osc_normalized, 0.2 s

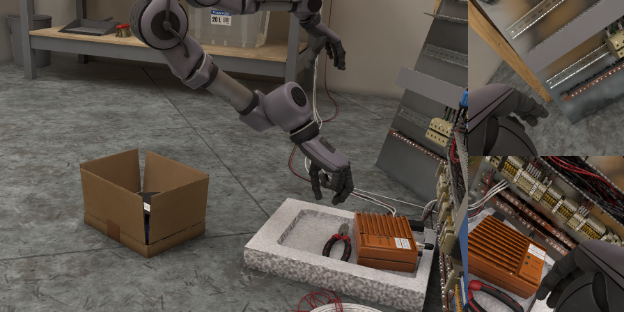R 316 -319 183, 0 0 -100, 73 -68 0, 22, tips 15 28 125, 22 65 126, 5 65 125, -11 40 66, -27 37 60. L 617 188 356, 0 0 -100, -100 0 0, 96, tips 15 12 123, 26 -105 124, 5 -106 125, -16 -106 122, -40 -102 103. Base. Camera -349 -1236 662, 40 85 -34, 91 -41 5

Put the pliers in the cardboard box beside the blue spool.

[-0.001, 0.002, -0.010, 0.000, 0.000, 0.000, 0.55, 0.000, 0.000, 0.000, 0.000, 0.000, 0.000, 0.000, 0.000, 0.000, 0.000, 0.000, 0.000, 0.000, 0.000, 0.000, 0.000, 0.002, -0.009, 0.000, 0.000, 0.000, -1.00, 0.000, 0.000, 0.000, 0.000, 0.000, 0.000, 0.000, 0.000, 0.000, 0.000, 0.000, 0.000, 0.000, 0.000, 0.000, 0.000, 0.000, 0.000]
